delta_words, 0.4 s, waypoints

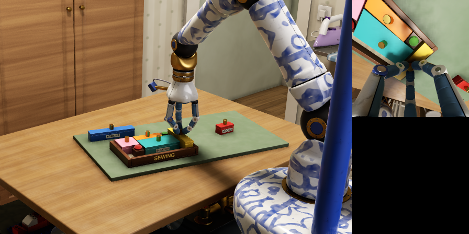R 43 650 1560, 0 100 -2, 77 1 64, 8, tips 0 -12 146, 10 6 145, -11 6 145. Base. Camera 720, 2 37 93, 100 -4 0

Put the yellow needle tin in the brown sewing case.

R down 6 near 1 tipaway 0 close 8t500507496i490495495m511494494 B500500500
